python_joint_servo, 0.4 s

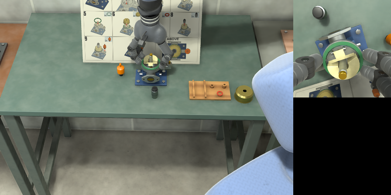R joints 119 9 -114 94 -70 26 126, 765 81 92, 1 -2 -100, 67 74 -1, 63, tips 0 -43 177, 15 42 178, -15 42 178. Torso joints 559. Base. Camera -232 378 1070, 64 -18 -75, -28 -96 -1
arm.servo_j([2.076, 0.158, -1.993, 1.639, -1.222, 0.456, 2.192])
arm.gripper.move(0.063)
arm.move_thumb(0.000, -0.043, 0.177)
arm.move_index(0.015, 0.042, 0.178)
arm.move_middle(-0.015, 0.042, 0.178)
torso.move(0.559)
base.move(0.000, 0.000, 0.000)

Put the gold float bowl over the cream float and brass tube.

arm.gripper.move(0.073)
arm.move_thumb(0.000, -0.048, 0.177)
arm.move_index(0.015, 0.047, 0.178)
arm.move_middle(-0.015, 0.047, 0.178)
